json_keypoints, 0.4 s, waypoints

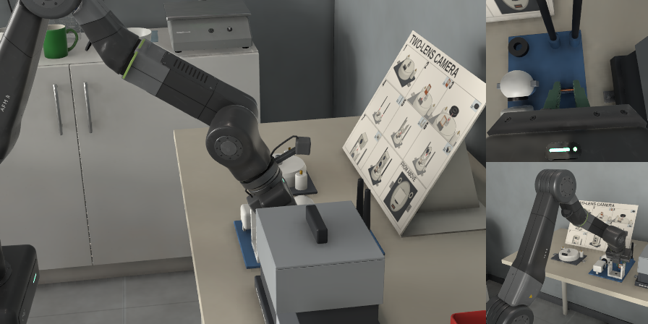R 679 -125 36, 53 3 -85, 6 -100 0, 23. Camera 493 -1344 698, 6 92 -39, 100 -8 -3
{"arm": {"points": [614.9, -128.3, 137.4, 677.2, -103.3, 35.6, 679.8, -146.2, 35.7]}}

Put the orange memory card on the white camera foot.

{"arm": {"points": [614.8, -128.2, 141.3, 677.9, -114.8, 39.6, 679.1, -134.7, 39.7]}}
